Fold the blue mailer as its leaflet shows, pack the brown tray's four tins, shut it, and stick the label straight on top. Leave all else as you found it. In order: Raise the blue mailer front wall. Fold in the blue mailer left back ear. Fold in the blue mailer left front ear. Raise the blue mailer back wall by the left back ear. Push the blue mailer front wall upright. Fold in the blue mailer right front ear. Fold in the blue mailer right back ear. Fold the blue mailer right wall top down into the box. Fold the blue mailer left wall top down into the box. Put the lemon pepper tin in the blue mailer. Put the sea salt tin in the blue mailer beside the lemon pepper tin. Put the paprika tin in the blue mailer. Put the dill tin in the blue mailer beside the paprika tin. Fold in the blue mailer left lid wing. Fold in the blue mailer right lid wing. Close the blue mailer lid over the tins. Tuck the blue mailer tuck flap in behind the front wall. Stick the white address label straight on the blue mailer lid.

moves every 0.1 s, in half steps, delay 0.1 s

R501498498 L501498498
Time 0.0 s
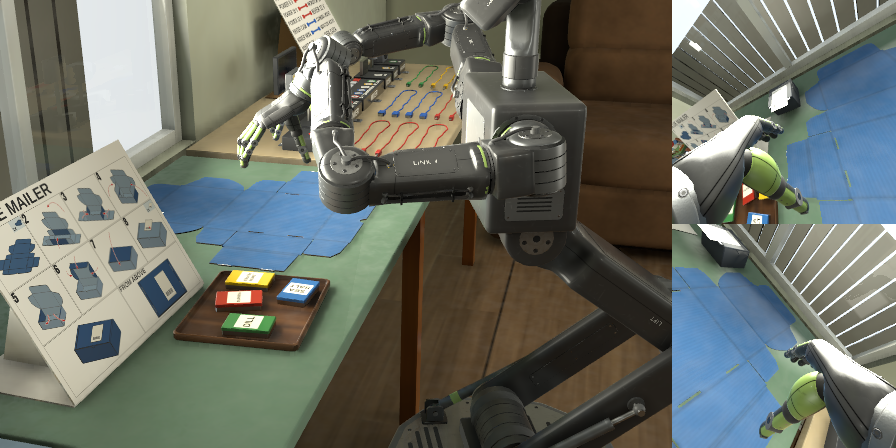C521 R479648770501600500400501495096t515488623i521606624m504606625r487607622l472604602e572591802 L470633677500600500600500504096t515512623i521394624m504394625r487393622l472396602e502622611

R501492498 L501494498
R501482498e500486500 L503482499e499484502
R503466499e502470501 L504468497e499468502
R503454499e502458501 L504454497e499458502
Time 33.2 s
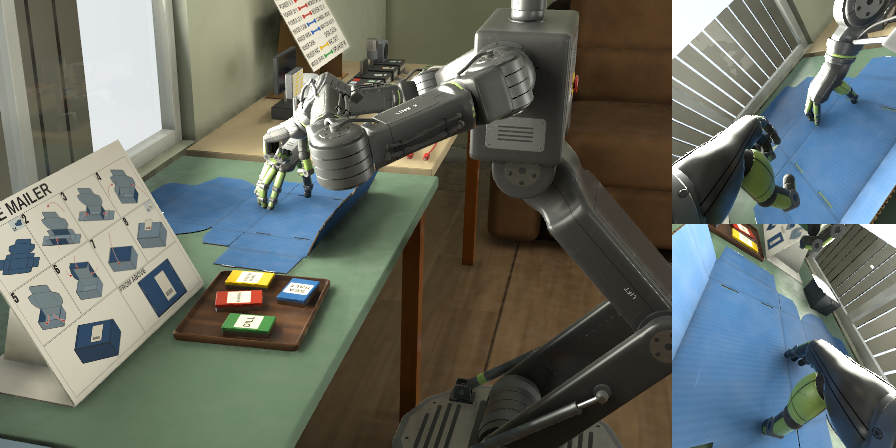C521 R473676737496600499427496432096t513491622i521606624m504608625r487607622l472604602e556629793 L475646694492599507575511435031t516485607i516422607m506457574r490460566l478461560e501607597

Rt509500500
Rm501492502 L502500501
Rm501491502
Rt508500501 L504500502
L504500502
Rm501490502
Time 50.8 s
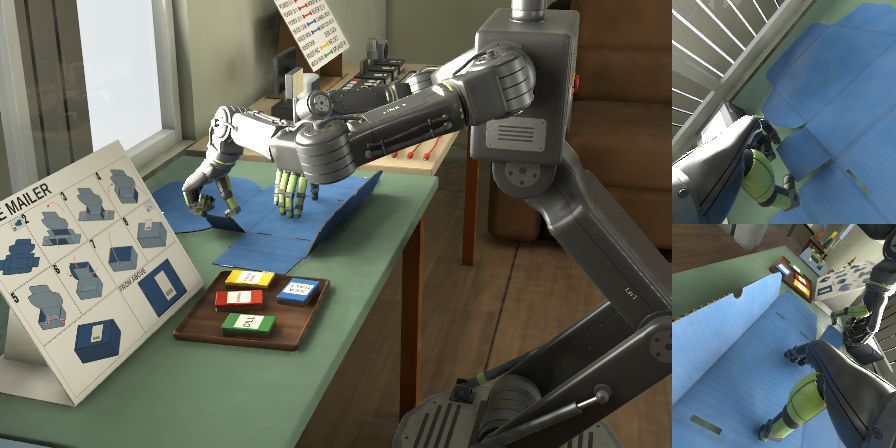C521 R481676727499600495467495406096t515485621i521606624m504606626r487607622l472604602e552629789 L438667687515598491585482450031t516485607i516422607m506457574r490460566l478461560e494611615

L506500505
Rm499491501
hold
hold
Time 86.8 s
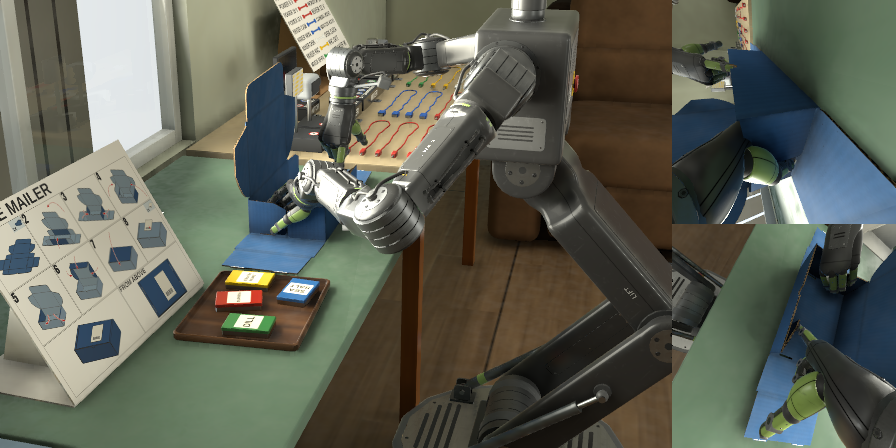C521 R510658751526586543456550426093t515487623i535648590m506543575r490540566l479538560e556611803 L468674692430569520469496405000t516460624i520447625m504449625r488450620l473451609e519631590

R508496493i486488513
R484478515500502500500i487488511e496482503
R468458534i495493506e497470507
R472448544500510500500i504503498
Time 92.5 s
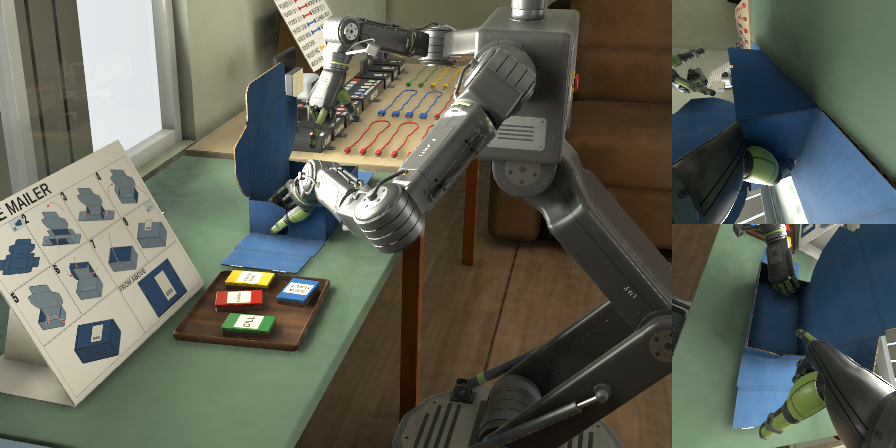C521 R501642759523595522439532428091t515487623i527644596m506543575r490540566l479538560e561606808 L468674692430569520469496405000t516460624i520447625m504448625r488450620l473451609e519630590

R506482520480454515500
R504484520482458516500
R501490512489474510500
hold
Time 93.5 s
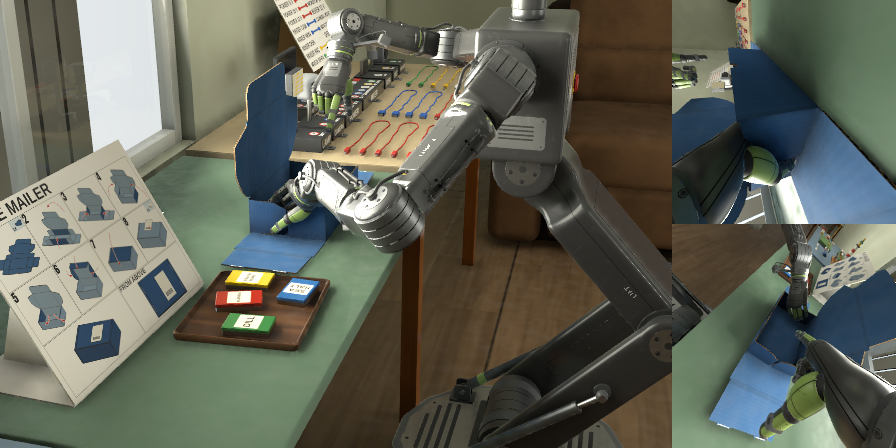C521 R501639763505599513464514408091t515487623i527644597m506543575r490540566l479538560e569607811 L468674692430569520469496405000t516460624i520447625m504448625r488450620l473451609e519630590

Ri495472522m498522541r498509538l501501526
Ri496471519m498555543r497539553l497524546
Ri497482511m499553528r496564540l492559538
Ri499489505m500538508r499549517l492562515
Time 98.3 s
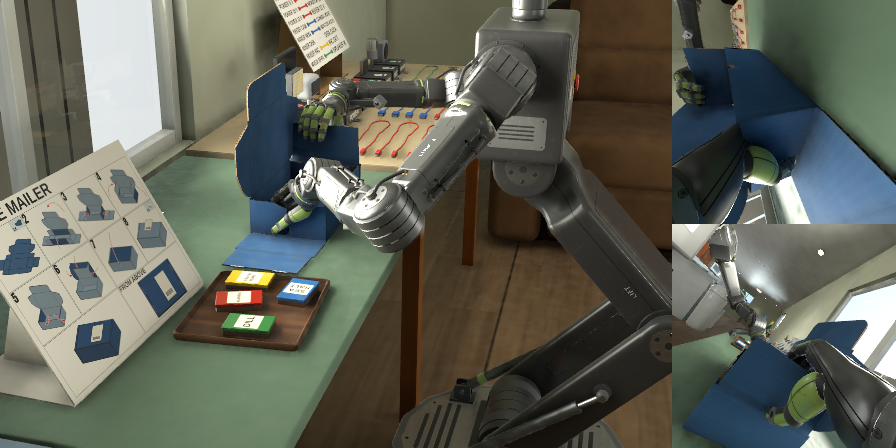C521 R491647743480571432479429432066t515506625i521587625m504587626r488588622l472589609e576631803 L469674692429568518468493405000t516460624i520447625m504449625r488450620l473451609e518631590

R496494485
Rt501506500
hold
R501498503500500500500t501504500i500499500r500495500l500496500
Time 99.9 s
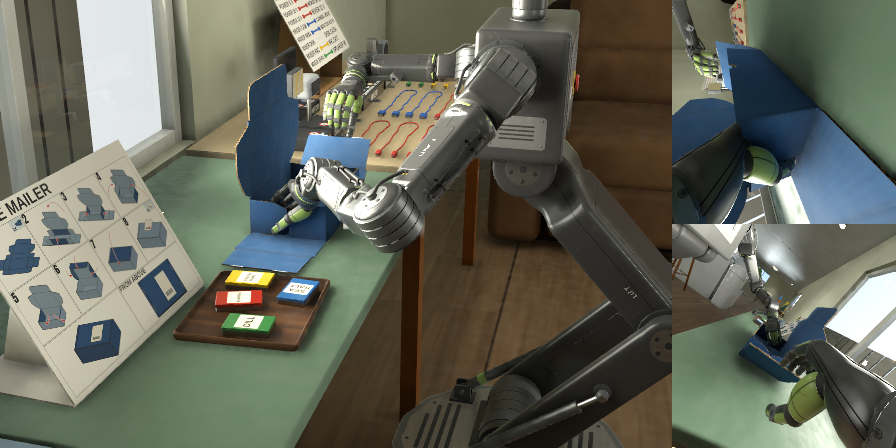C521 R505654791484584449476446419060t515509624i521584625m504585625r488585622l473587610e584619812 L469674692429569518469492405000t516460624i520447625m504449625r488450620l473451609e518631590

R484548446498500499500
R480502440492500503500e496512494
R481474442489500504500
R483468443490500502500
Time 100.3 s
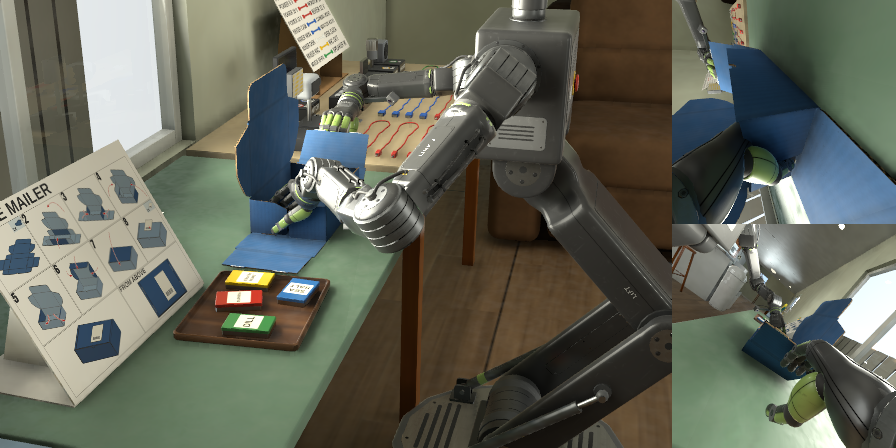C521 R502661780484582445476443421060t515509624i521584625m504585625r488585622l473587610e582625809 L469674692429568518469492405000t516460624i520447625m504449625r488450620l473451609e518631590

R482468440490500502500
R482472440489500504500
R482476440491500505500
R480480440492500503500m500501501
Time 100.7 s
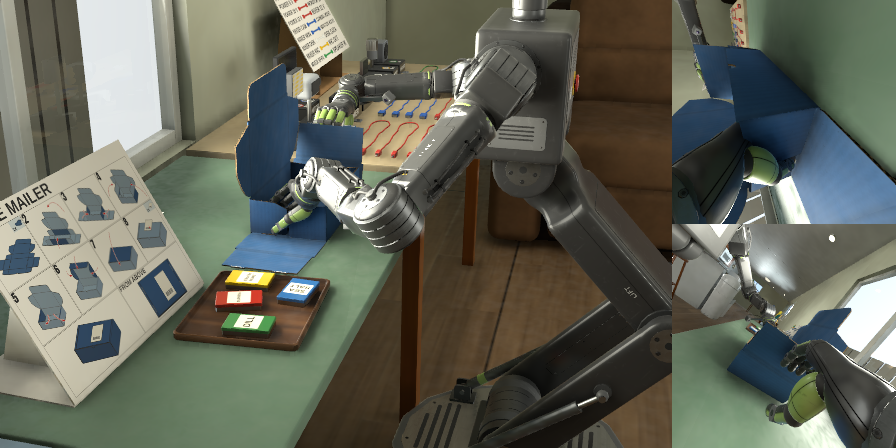C521 R498655768482578439478437426060t515509624i521584625m504584625r488585622l473587610e581626808 L469674692429568518468493405000t516460624i520447625m504449625r488450620l473451609e518631590

R481486438492500503500
R481490438492502503500e488514488
R480498435493500501500e485514486
R481508438495500502500e482516482
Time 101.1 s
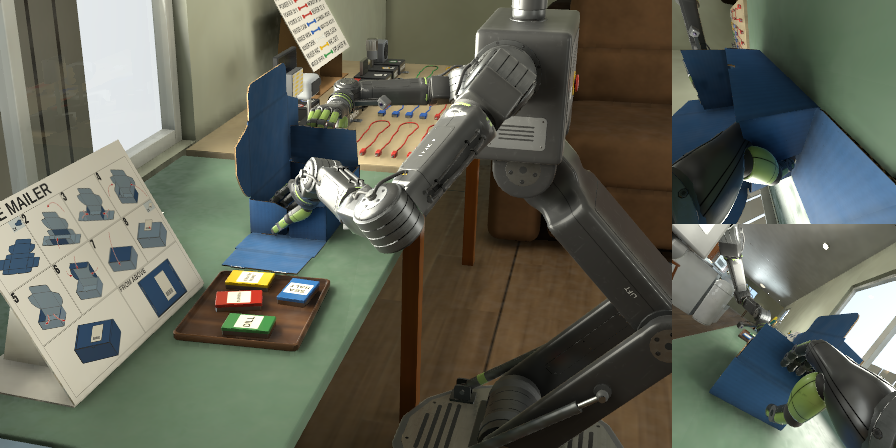C521 R494652754481574435479432429060t515509624i521584625m504585626r488585622l473587610e579630805 L469674692429568518468493405000t516460624i520447625m504449625r488450620l473451609e518631590

R482520440502500501500
R482528445510500498500i500502500m499503500
R486526460520500494500
R489518477528500491500m500503500
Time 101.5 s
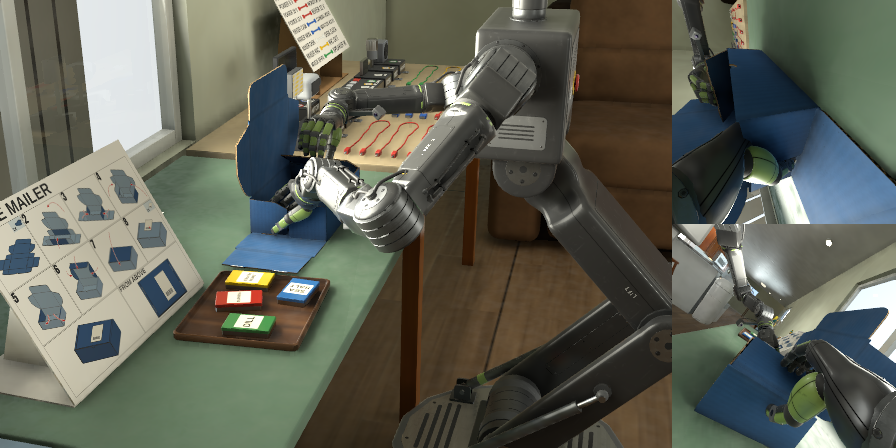C521 R491656743481576437478435427060t515509624i521585625m504584625r488585622l473587610e575633802 L469674692429569518468492405000t516460624i520447625m504449625r488450620l473451609e518631590

R491512487532500489500m500502500
R492512489531500490500
R493508492520500494500t499501500
hold
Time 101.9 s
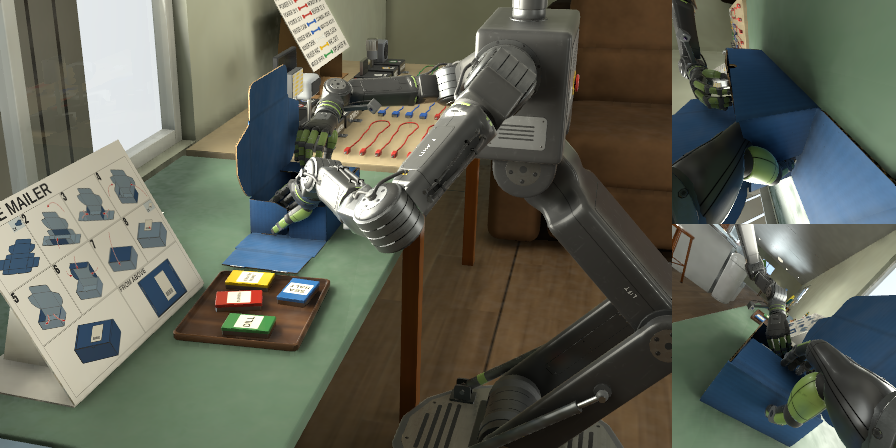C521 R489659741487589455475453415063t516508624i521585625m504587625r488585622l473587610e570628803 L469674692429569518469492405000t516460624i520447625m504449625r488450620l473451609e518631591

Rm500499500
Rm500499501
Ri500495500m500495500r500495500l500497500
R497508496512500497500
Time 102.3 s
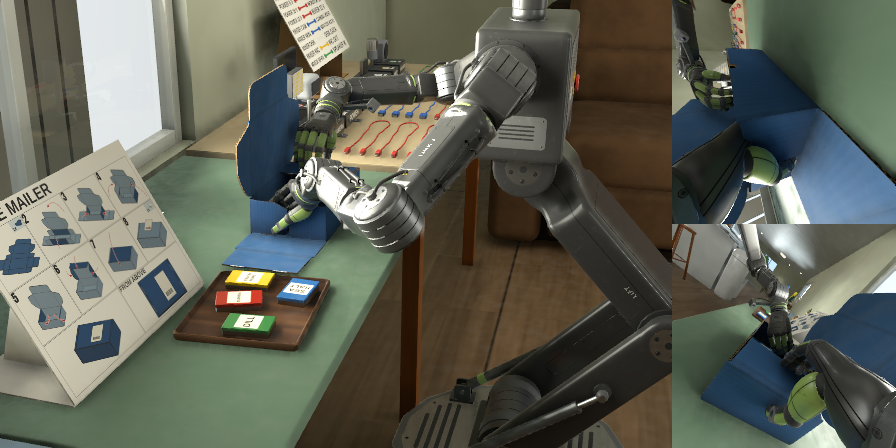C521 R489660741487589456474455415063t515508624i521585625m504587625r488585622l473587610e569627803 L469674692429569518469492405000t516460624i520447625m504449625r488450620l473451609e518631591

R494516495523500493500i500495500m500495500r500495500l500497499
R494520495528500491500t500501500i500495500m500495500r500495500l500497499
R493522497529500490500t501509500i500497500m500499500r500497500l500496500e473474501
R494522499526500492500
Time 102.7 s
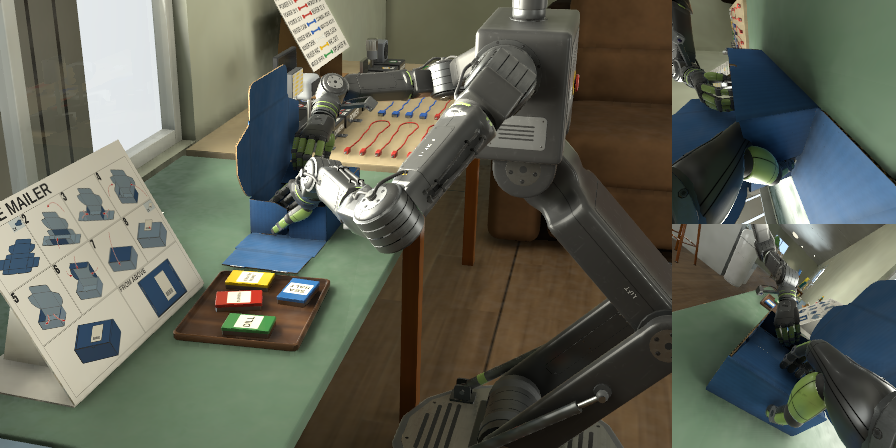C521 R489663741492595471473470409056t515509624i521579625m504581625r488578622l473582609e566625803 L469674692429569518469492405000t516460624i520447625m504449625r488450620l473451609e518631591

R496522500520500494500t500509500i499496500m500499500r500498500l500496500
R497522501519500493500i499495500m500497500r500497500l500496500
R497524501518500495500i500494500
R499522502518500500500t500505500i500495500m500497500r500497500l500497500
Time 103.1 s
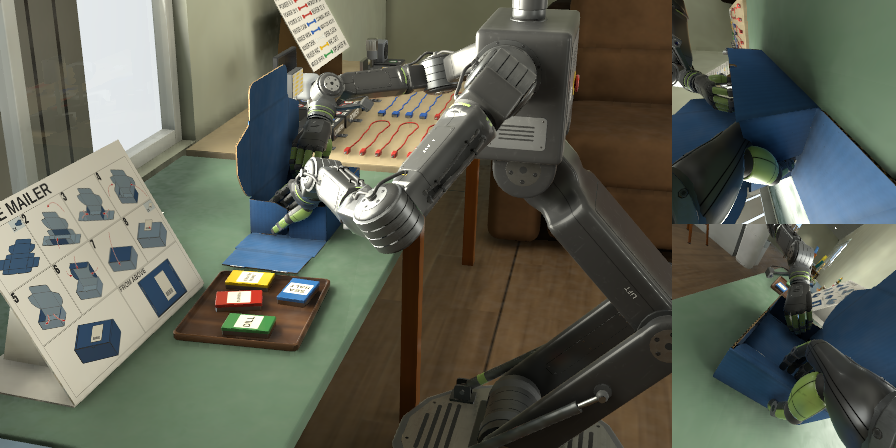C521 R488668742497599486472486405047t515517624i521577625m504580625r488575622l473577609e562621802 L469674692429569518469492405000t516460624i520447625m504449625r488450620l473451609e518631591

R502522501519500502500t500505499i500495499m500497499r500497500l500497500
R502520501518502504500t500505499i500495499m500496499r500496500l500496500
R502516501515502505500i500495500
R503510504506500505500t500504500i500496500m500497501r500498500l500498500
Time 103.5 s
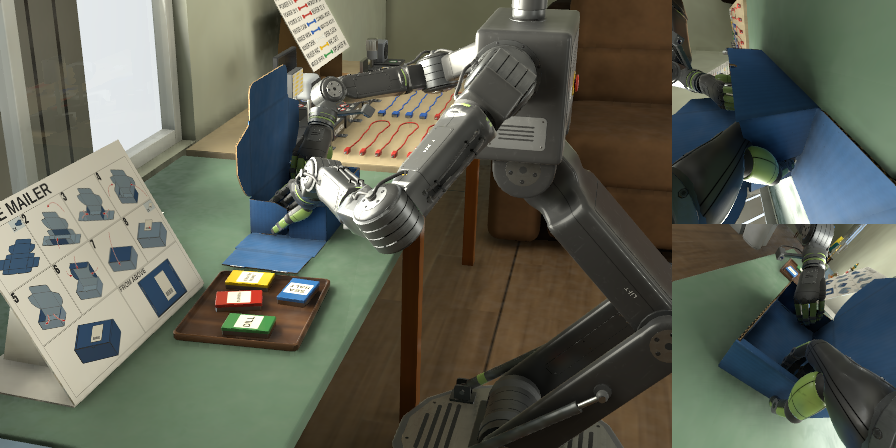C521 R488672743495600499471498404038t515521624i521572625m504576624r488571622l473573609e560620802 L469674692429569518469492405000t516460624i520447625m504449625r488450620l473451609e518631591

R502502505499498506500t500506500i500496500r500498500l500498500
R503498508497500505500t500508499i500495499m500497500r500498500l500498500
R503498508496500505500t500509498i500493499m500496499r500497500l500497500
R504498506496500505500t501508498i500491498m500495499r500496500l500496500
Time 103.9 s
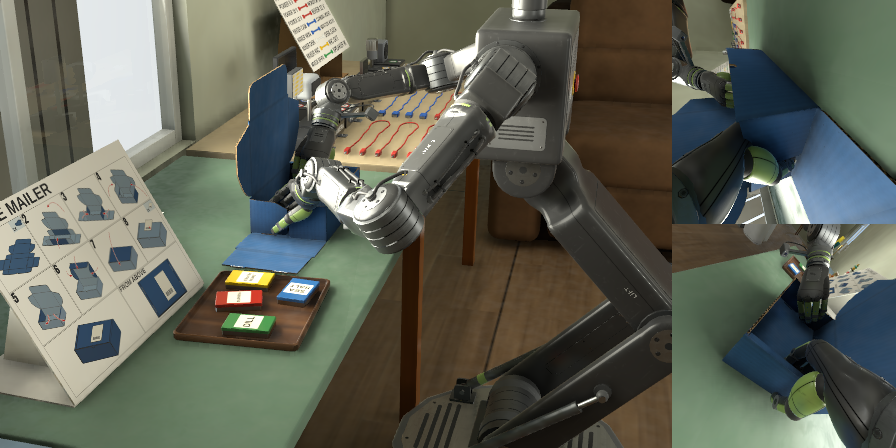C521 R489673745491600500471497404029t515527623i521570625m504573625r488569622l473571609e562620803 L469674692429568518469492405000t516460624i520447625m504449625r488450620l473451609e518631591

R502498505496500505500t501507498i499490498r500497499
R503498508496500505500t501508499i499489498m500496500r500496499
R503498508496498505500t501508499i499489498l500499500
R502498510497498505500t501509498i500487497m500496499l500498500
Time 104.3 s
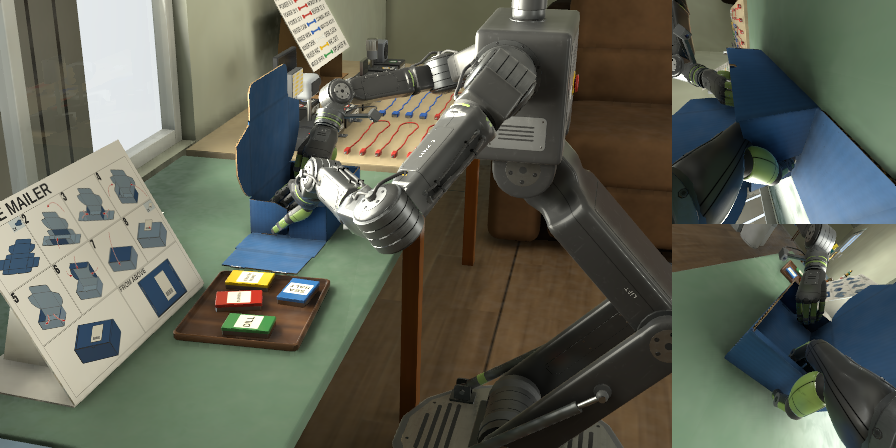C521 R489673745487599496472492404024t516531623i521570625m504570625r487568622l472567609e565621804 L469674692429569518468493405000t516460624i520447625m504448625r488450620l473451609e518631590

R502498510497500505500t501511497i500485496m500494498r500496499l500497500
Rt501511497i500483496m500493498
Rt501512497r500495499
Rt501513496i499482495m501492498
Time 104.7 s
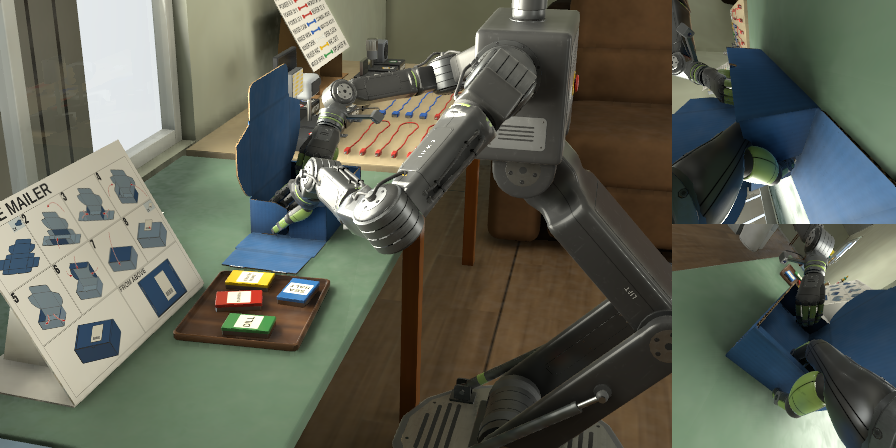C521 R490673746484599494473490404022t516532623i522569626m504569625r487568622l472565609e567622805 L469674692429568518468493405000t516460624i520447625m504448625r488450620l473451609e518631590

Rt500514496r501495499
Rt500515495i499482495m500493498r501495499l500498500
Rt501516495i499483495m500493498
Rt501517494i499483495m500493498r500496499l500498500
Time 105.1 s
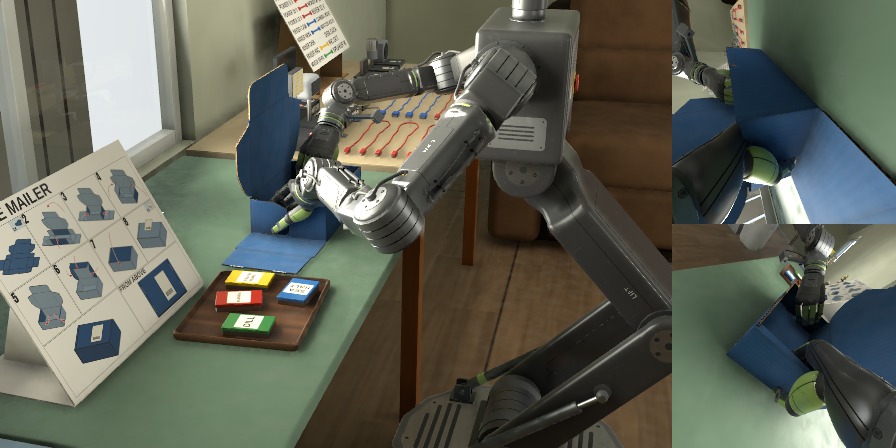C521 R490673746484599494473490404015t516535623i521564625m504565624r488564621l472563609e567622805 L469674692429568518468493405000t516460624i520447625m504448625r488450620l473451609e518631590

Rt501519493i499483494r500496499l500498500
Rt501519492i499483494m500494498r500496499l500498500
Rt502520492i499483494m500494498l500498500
Rt502520492i499484494m500494498r500497499l500498500
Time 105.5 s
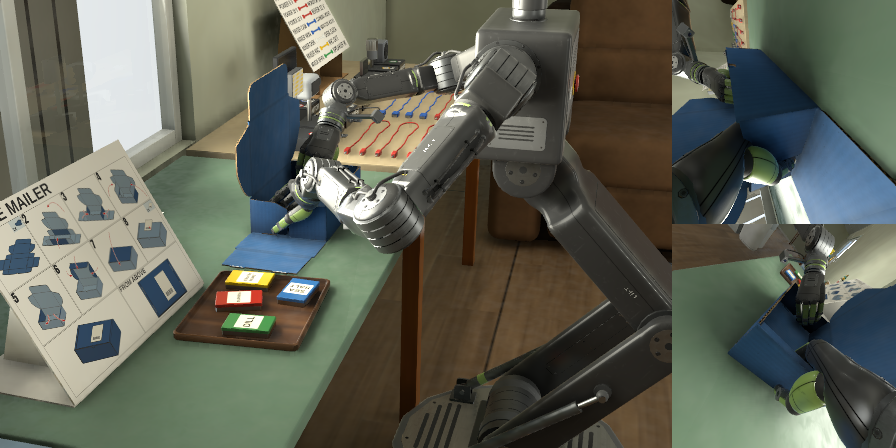C521 R490673747484599494473490404006t515538622i521559624m504560623r488560621l472561609e568621805 L469674692429568518468493405000t516460624i520447625m504448625r488450620l473451609e518631590

Rt502520492i499485495r500497499l500498500
Rt502522491i499484494m500495499r500498500l500498500
Rt503523489i499483493m500494498l501497499
Rt503525488i499482492m500493498
Rt503527488i499481492r500497499l501497499
Rt503528487l500498500
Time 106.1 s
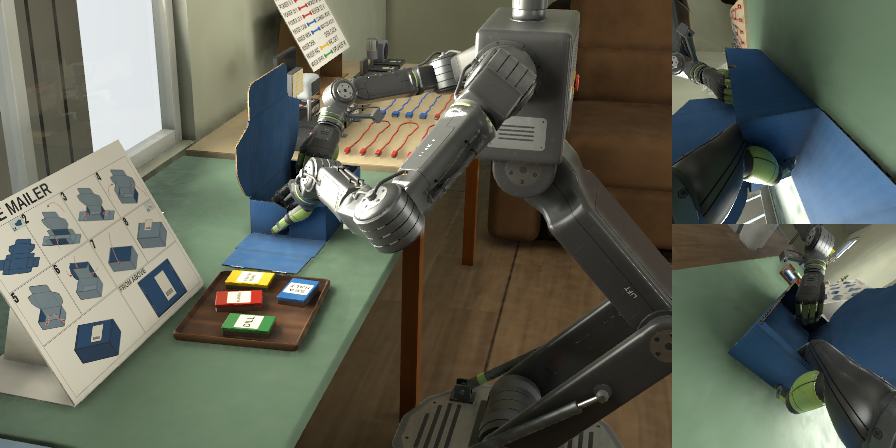C521 R490673747484599494473490404004t516539622i522557625m504558624r488559621l472559609e568621805 L469674692429568518468493405000t516460624i520447625m504448625r488450620l473451609e518631590

Rt503529485i496480491m501493497r500497499
hold
R501500498502500505500t500520491i493487494m500496498r500498500
R502500496506500516500t499504499i495498499m499500500r500501500l500501500
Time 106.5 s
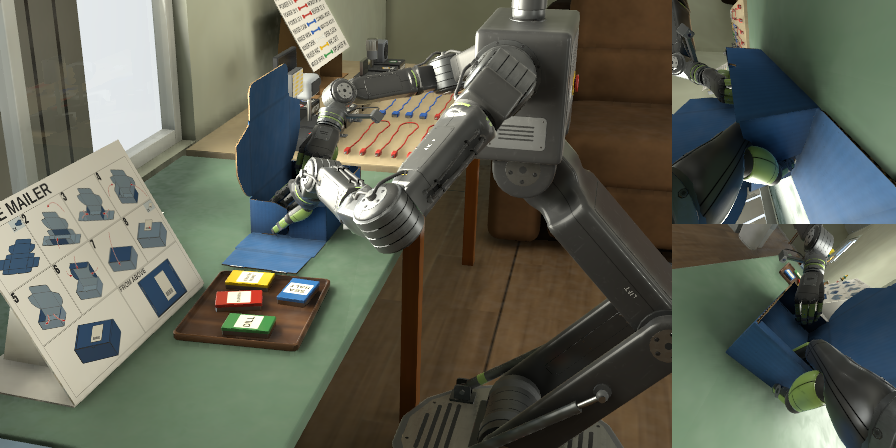C521 R489673747484599494472490404003t518538623i530556625m504557624r488558620l473558609e567621805 L469674692429568518468493405000t516460624i520447625m504448625r488450620l473451609e518631590

R502498496510500525500t499499500i499501500m499502500r500502500l500502500 L498528490501500507500
R499498497511502528500i501501500m500501500 L498524490500498496500
R497500496513502528500e523496511 L497520492497496483500
R497500496513500528500r500499500 L497516492496496476500
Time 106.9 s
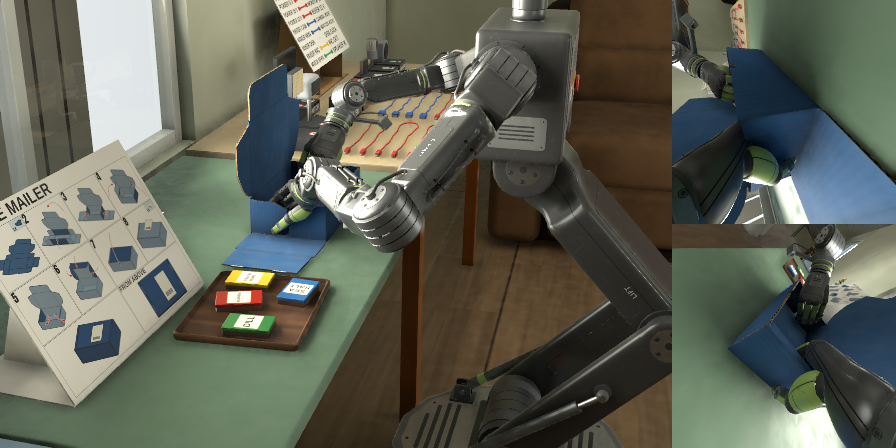C521 R489672747469595500473492404008t518536623i527558625m503559624r487559621l473560609e572622807 L469674692431570518469493405000t516460624i520447625m504448625r488450620l473451609e517630591

R499500497513500528500t499502500 L497514492496496471500
R499502497511502528500t499503499i500499500m500498500 L498510495495496469500
R499500497510502529500t499504499 L498508495493496468500
R499500497512502530500m500499500 L498506495493496468500
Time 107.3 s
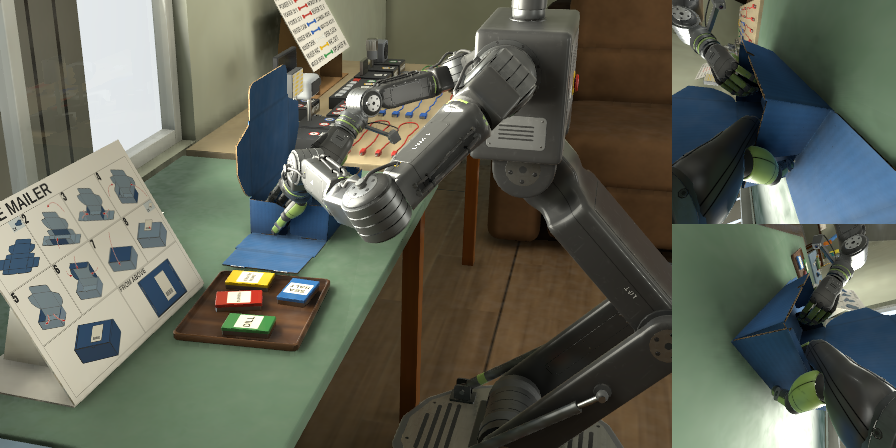C521 R488672747450586509474495404008t518535624i526558625m503559624r487559621l473560609e577622809 L468674692446583514470497405000t515459624i520447625m504448624r488449620l473451609e513627593

R502504496510500525500 L500504496496496471500
R502508496507500514500t499505498i500499499m500499499 L502506496497498483500
R501516498 L504506497
R503524499m500499499 Li500517493
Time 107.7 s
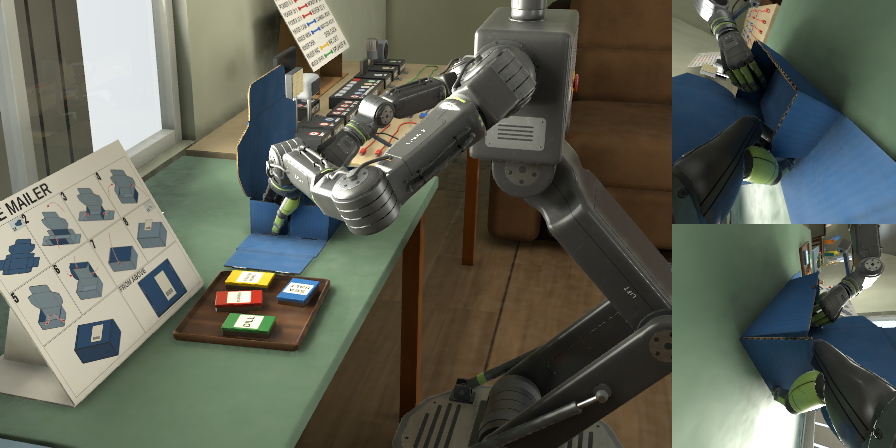C521 R487672747437576515473497404008t518535624i527558625m503558624r487558621l473560609e581625808 L468674691460591511471499404000t515459624i520447625m504448624r488449620l473451609e510625596

R504528500t497502500i498500500m501502501r500501501l500501500
Rt499504499i494500500m501501501r500496501l500497500
Rt500510497i495496499m501499500
R503524504t500500501i498502501m500501501r500501500l500501500 Li491516492m501504498
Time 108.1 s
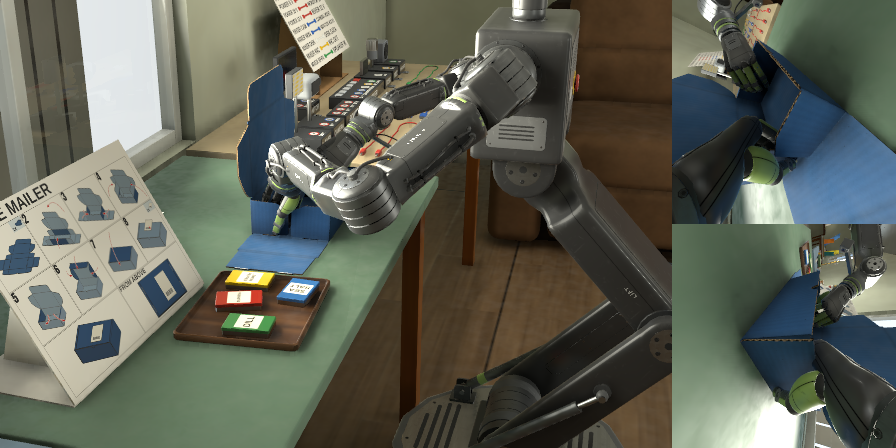C521 R487673746437577515473496404009t515534624i524558624m504559625r487558622l473560610e581626808 L468673691460591511472499404000t519461624i528448625m504449624r488450620l473451609e510625596

Rt500499501i499503501r500504499l500504500
Ri499504501r500505499 Li492517491
Ri499501500r500502500
L497498501500500500500
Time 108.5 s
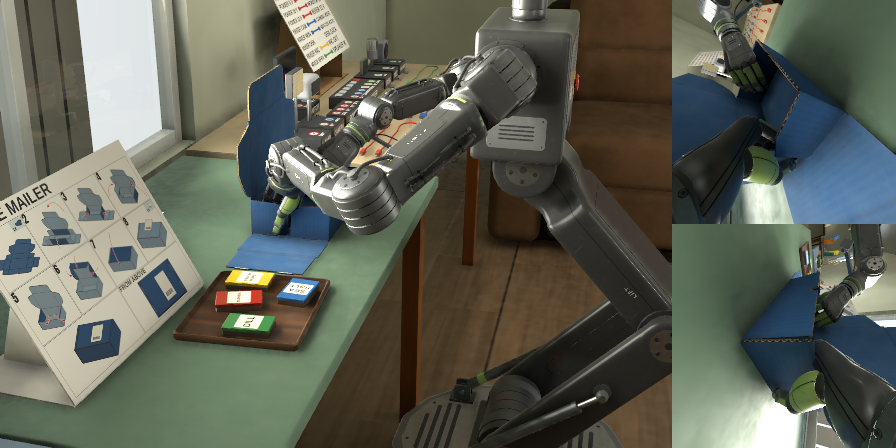C521 R487673746438577514473496404012t515533625i521560625m504560625r487560621l473562610e580625808 L468674691461591511472499404000t518460624i525448625m505449624r488450620l473451609e510625596

R502522505 Li499517492m500506497
Rt501502500
hold
Li493519491r500502499l501501499
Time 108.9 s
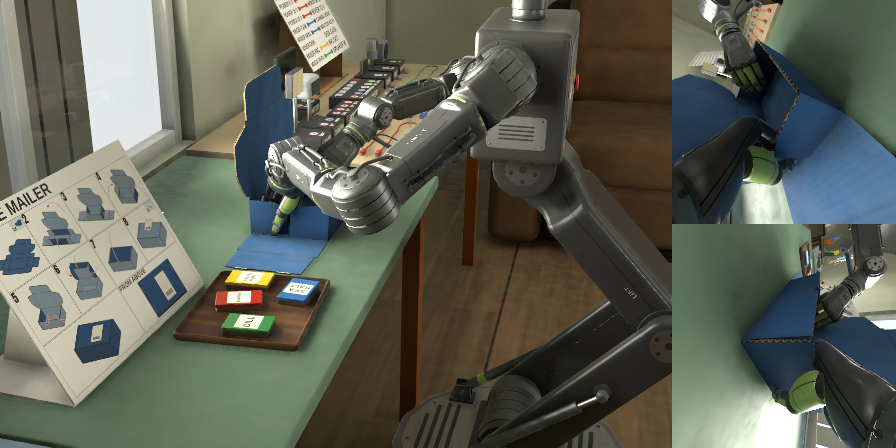C521 R487673746438577514473496404013t515532625i521560625m504560625r487561622l473562610e580625808 L468673691460591511472499404000t518460624i526448625m505448625r488449621l473450610e510625596

Rt501503499
hold
Rt501504499 Li497518491r500503499l501501499
R502518505503496499500t500502500i500496501m500495500r500495500l500494500 L500500500t501485494i499510496m500503498r500501499l501500500
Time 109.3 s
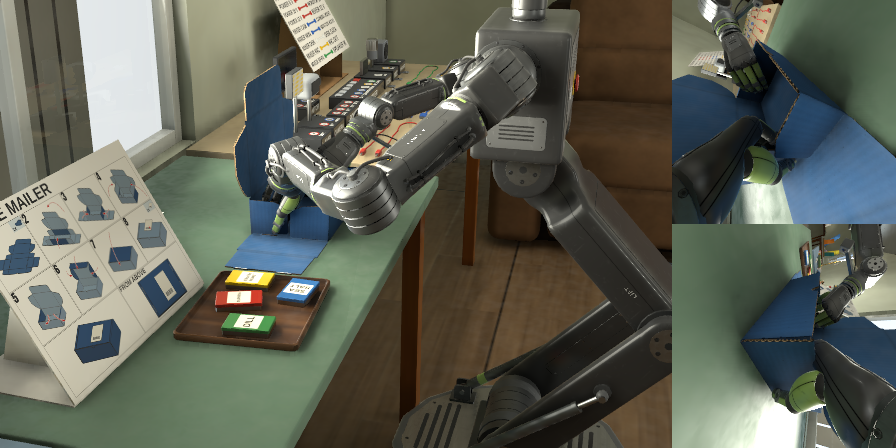C521 R487673746438577514473496404012t515533625i521560625m504560625r487561622l473562610e581626808 L468673691461591511472499404000t517459624i521447626m504448625r488449621l473450609e510625596

R502510505503492493500 Lt501500500i501500500m500501500r501500500l500500501
R499502506502490490500i500494500m500494500r500495500l500494500 Lt500502500i501498500m500498500r500497500l500498500
R497494507500488487500i500493499m500494499r500495500l500495500 Lt500504500i501496500m500496500r500495500l500496500
R496486505498486486500t502519494i500491496m500496498r500494500l500495500 Lt500510500i500489500m500490500r500489500l499484500
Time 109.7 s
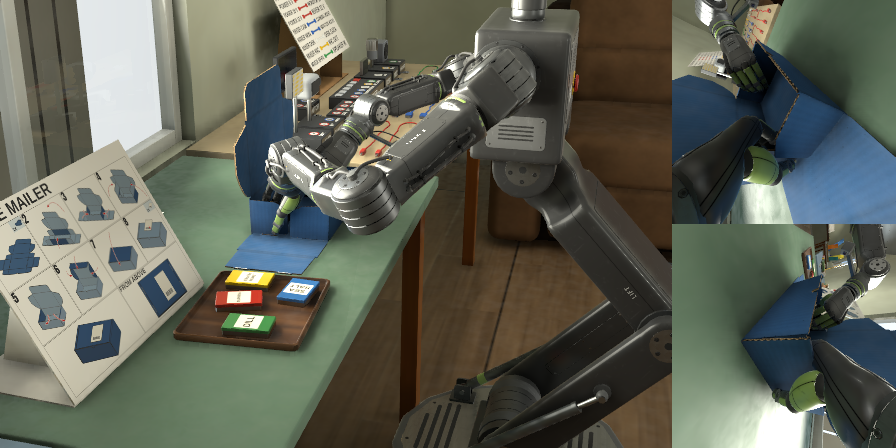C521 R488674746442581512477499403008t514532625i521556626m504555626r487556622l473556610e578623809 L468673691461591511471499404000t517461624i522445626m504447625r488448621l473450609e510625596

R497480501498486486500t504534485i499484492m500493495r500495500 Lt499524499i499481499m500479500r500480501l498476501
R501482498499490488500t506545475i498479488m501491494r501494497 L502482501499500493500t499530500i500469499m500476501r500475502l499473501
R502488496501494494500t506542477r502492496l500498499 L503456499495498482500t499522500i500470498l500476499
Rt505541477i498477488m501489494l501497499 L503434499491496476500t499511500i499482499m500486500r500486500
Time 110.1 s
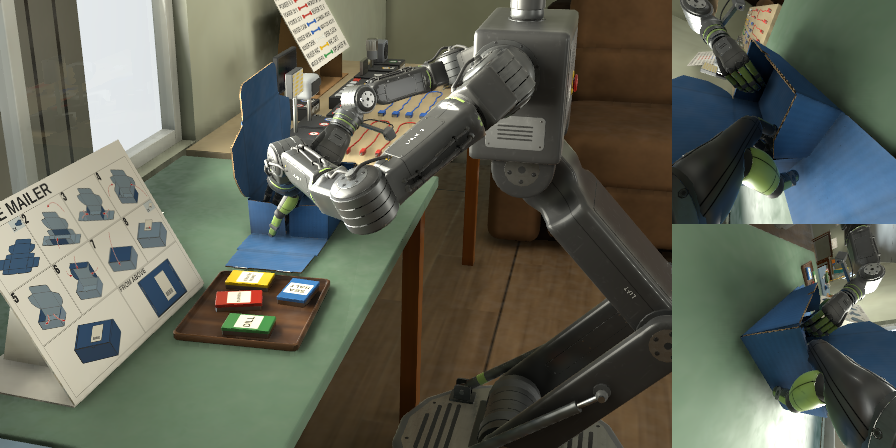C521 R487671747450586507486500401003t515536624i521555625m504554625r487552622l472552610e573618809 L468673691463592510472499404042t516483624i522426625m504427625r488427622l471425611e509624596

Ri497476488r501493497 L506422496491496473500i499497500r500491499l501493499
Rr501494497 L512420488491498472500i499504501
Rm500490495 L522426477492498470500
L529432472492500470500
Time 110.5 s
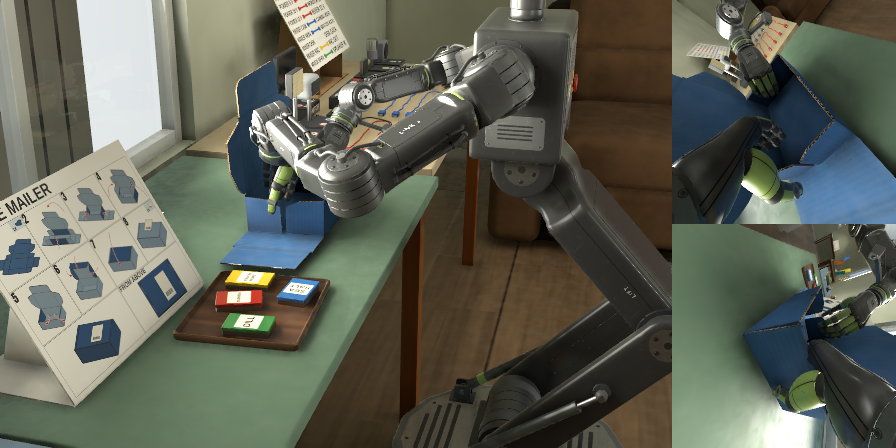C521 R487671747451587507487501401003t516536624i521555626m505553625r488551622l473550609e573618809 L470658690481598504473499404067t515494624i521410625m504413625r488413622l472410609e504618599

L532434469492500470500
R502498501496500500500 L519446447499500475500
R503498504490500502500 L494470406512500484500
R503496504489500504500 L476490373525498490500
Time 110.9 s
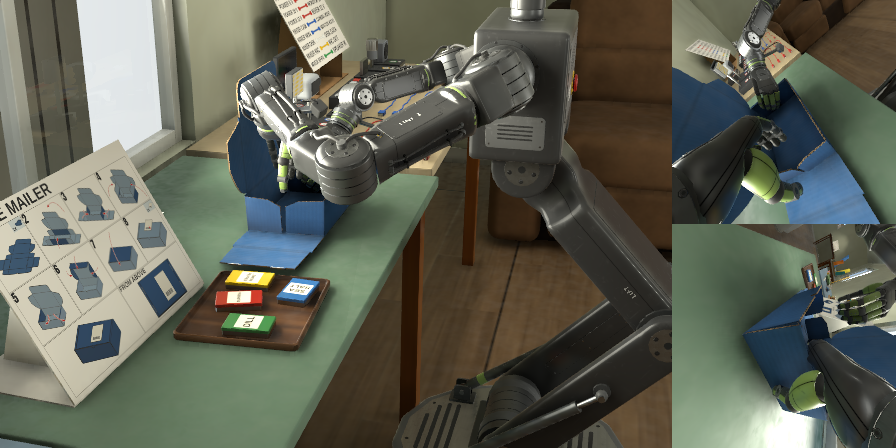C521 R487671747451587506487500401003t516536624i521555626m504553625r488551622l473550609e573618809 L476644682501600500473500404066t515494624i521412625m504413625r488412621l473410609e503612596

R504496502488500506500 L468498363530498492500e563486419
R503498504487500505500t503540478 L460518375538500489500e553496443
R504498506488500503500 L453552403546500487500
R501500507490500502500 L457586431549498486500
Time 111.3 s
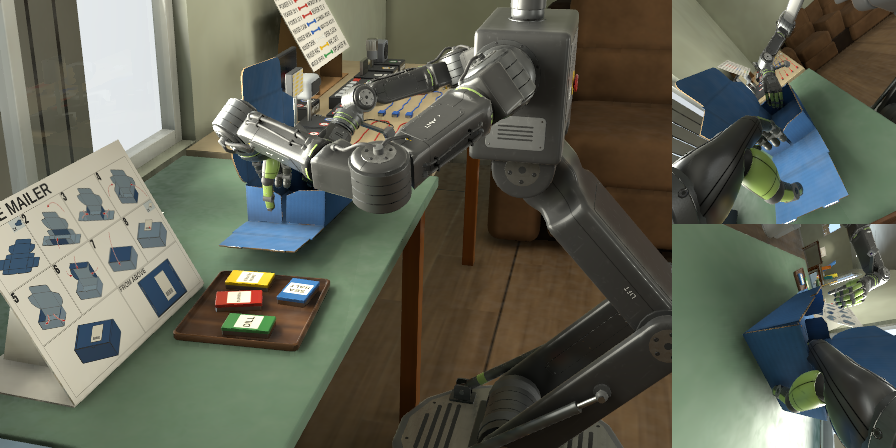C521 R487671747449586499488491401003t516536624i521555626m504553625r488551622l473550609e576619810 L470644656509597523475524406066t515494624i521412625m504413625r488412621l473410609e516610580

L479612474541498488500
R502498501497500501500 L501610512528500491500
L513568537513500495500
L517526548503500499500
